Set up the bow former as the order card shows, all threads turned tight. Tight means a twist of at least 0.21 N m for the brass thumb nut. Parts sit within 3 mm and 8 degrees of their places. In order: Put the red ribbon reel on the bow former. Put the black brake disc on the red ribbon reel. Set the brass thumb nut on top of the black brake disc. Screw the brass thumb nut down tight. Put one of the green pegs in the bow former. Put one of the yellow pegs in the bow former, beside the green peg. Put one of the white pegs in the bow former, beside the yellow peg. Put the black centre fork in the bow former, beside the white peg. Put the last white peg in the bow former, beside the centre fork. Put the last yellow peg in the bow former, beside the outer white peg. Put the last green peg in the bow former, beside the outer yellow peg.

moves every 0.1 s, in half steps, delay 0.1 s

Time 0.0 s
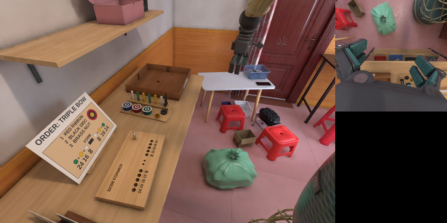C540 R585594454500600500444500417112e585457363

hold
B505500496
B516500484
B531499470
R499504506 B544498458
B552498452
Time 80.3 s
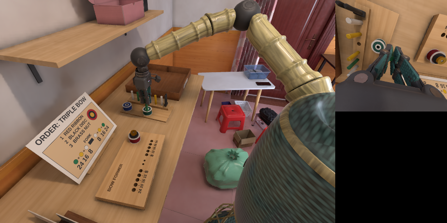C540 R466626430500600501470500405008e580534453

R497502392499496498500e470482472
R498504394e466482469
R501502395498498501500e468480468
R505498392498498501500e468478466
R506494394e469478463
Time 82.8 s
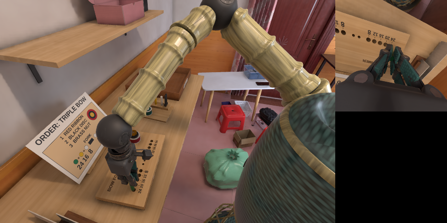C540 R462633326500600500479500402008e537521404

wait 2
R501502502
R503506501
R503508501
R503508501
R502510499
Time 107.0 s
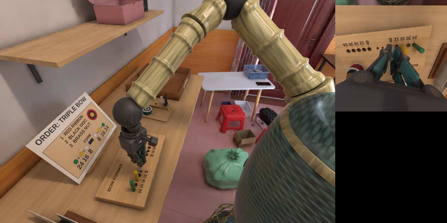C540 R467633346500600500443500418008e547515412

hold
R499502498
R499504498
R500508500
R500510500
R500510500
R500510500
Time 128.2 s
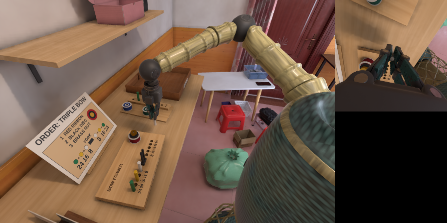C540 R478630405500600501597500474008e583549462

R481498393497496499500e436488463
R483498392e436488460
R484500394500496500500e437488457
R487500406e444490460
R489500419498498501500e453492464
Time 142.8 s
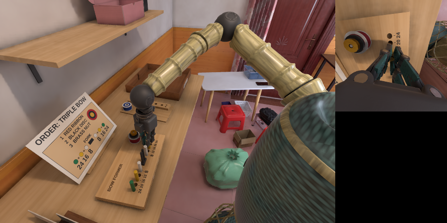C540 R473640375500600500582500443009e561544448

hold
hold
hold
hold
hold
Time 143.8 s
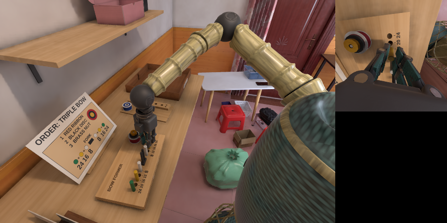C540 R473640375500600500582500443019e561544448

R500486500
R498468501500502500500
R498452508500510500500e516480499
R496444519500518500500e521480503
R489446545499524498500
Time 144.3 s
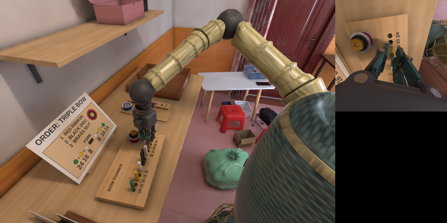C540 R473632376500600500579500439019e564540448

R481454570499530498511
R477470586500534500500e533490514
R475482594500536500500e530500517
R476490599500538500500e524504515
R476494599502536499500e519504514
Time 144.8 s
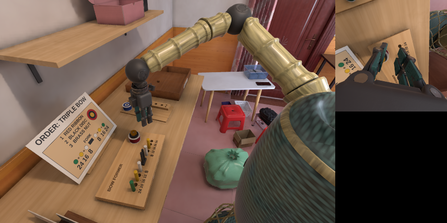C540 R468623395500600499560499420030e571537451

R475498597503536501500e513508513
R476502599503536501500e509510511
R476504599503536501500e507510507
R474506600501536502500e503512508
R475508597500536500500e500514507
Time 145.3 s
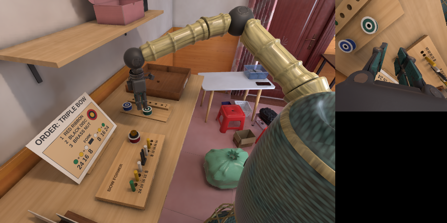C540 R462623422500600500529500404030e575540454

R475508597500536500500e493514504
R473508598503538501500e491518504
R472506597503538501500e485520503
R472508597503536501500e481522500
R471510595503534501500e476522496
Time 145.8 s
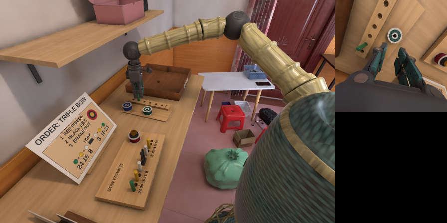C540 R455624450500600499494499400030e573545456

R474512586501532502500e475524497
R478516573501528502500e473526498
R485522550502516499500
R490522525503506501500
R495518508
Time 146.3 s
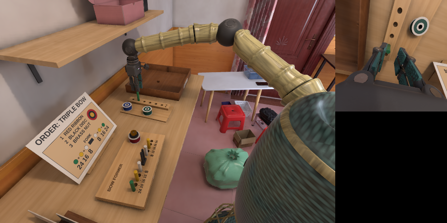C540 R449628472501600499468499405030e566552455

R499512503
R500508500
R499504498500500500500
R499502498
hold
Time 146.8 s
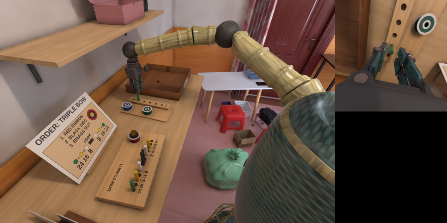C540 R448632473500600500467500405030e565553455

hold
hold
R499506498500500500496
R499514498
R499522498
R500526500
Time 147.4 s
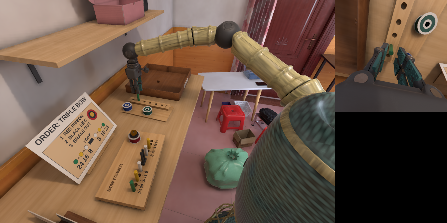C540 R448634473500600500467500406026e565554456

R502526499e497518507
R502522499
R500516500
R500508500
hold
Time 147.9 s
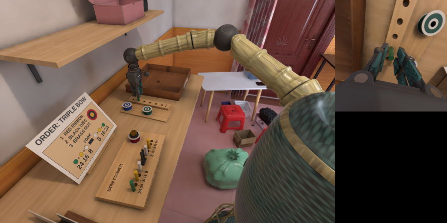C540 R448640473500600500467500406026e565557456

hold
R500500500500500500474
R499500498
hold
hold
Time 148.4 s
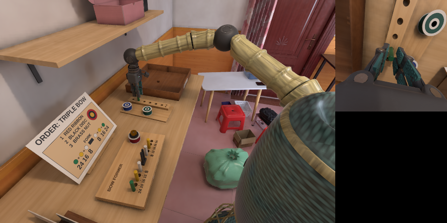C540 R448640473500600500467500406012e564558457

hold
R500498500
hold
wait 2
R500482500
R501466497
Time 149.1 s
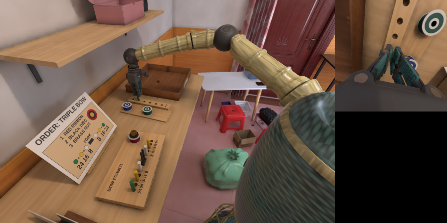C540 R448640473500600500467500405008e564557456

R502460489500504500500
R508466478500510500500
R514472455500518500500e518470498
R521476432500526500500e522464498
R525482413500532500500e522456493
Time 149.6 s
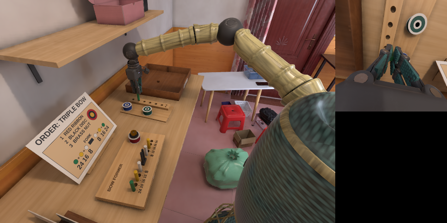C540 R450631466500600500458500409008e567551455

R529488401499534498500e519452488
R532496398499534498500e515454486
R531498400499536498500e513456482
R531500400497536499500e508456478
R531500397497536499500e504456476
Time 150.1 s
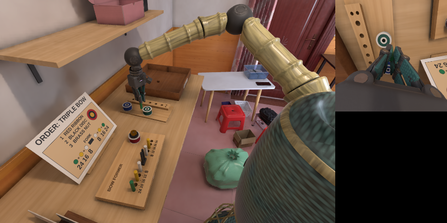C540 R458629439500600501431500428008e572538452

R531502397499536498500e500456471
R532504398499534498500e497456469
R532504398500534500500e494456466
R533500400500536500500e494454461
R533500400499536498500e491454456
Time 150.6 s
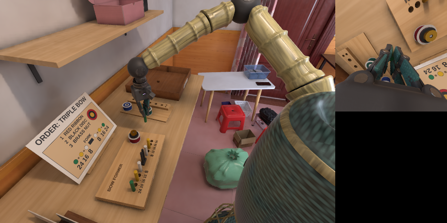C540 R467630411500600501411500455008e572525444

R532500401497534499500e490456454
R528502411498530501500e488460455
R523502426500526500500e490468462
R519506448499516498500e490480473
R511508469e491492487
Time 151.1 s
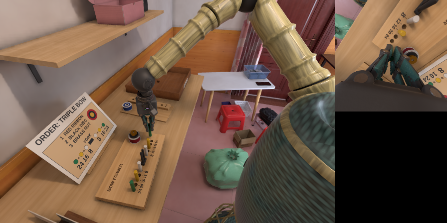C540 R474630387500600501402500481008e569513431

R503508486e493500497
R501508494
R500508500
R500506500
hold
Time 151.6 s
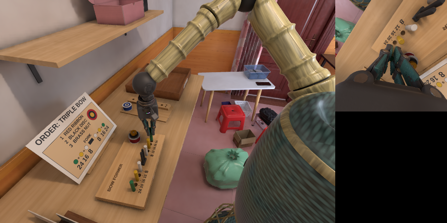C540 R475633385500600500402500482008e567512429

hold
R500500500
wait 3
R500502500
R500504500
R500508500
R500510500
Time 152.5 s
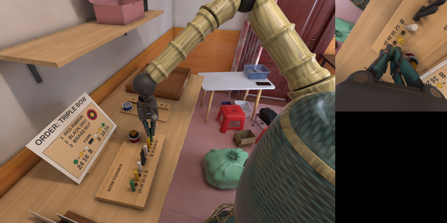C540 R475634385500600500402500482008e567513429

R500510500
R500508500
R499508498
R499510498
R500510500
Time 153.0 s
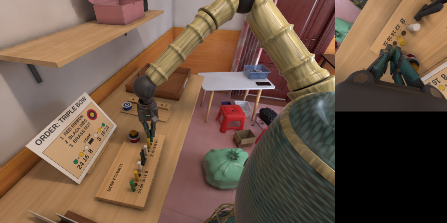C540 R475637385500600500402500482008e565514429

R500510500
R500508500e498506504
R499508498e498508504
R500510500e497506502
R502508499e498502501
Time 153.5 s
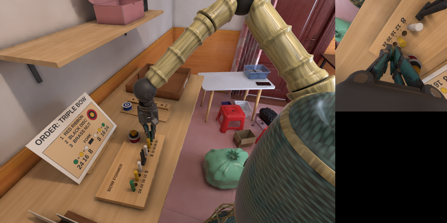C540 R475639385500600500402500482008e565515429

hold
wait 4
R500504500
R500506500
R500500500
hold
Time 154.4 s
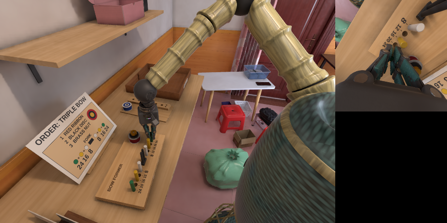C540 R475640385500600500402500482008e564515429

hold
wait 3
R500500500500500500511
hold
hold
hold
